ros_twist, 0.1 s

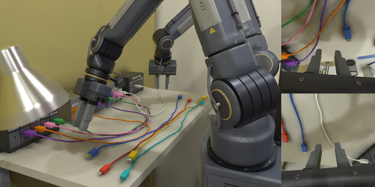R 446 -287 75, 16 -39 -91, 93 37 0, 27. L 462 251 76, 16 38 -91, -92 39 0, 27. Base. Camera -4 818 345, 43 -87 -25, -89 -45 0

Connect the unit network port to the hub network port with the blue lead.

right_twist: {linear: {x: -0.080, y: -0.183, z: -0.042}, angular: {x: 0.05, y: 0.05, z: -0.63}}
right_gripper: {position: 0.027}
left_twist: {linear: {x: -0.073, y: -0.012, z: -0.036}, angular: {x: -0.08, y: 0.00, z: 0.60}}
left_gripper: {position: 0.027}
cmd_vel: {linear: {x: 0.000, y: 0.000}, angular: {z: 0.00}}
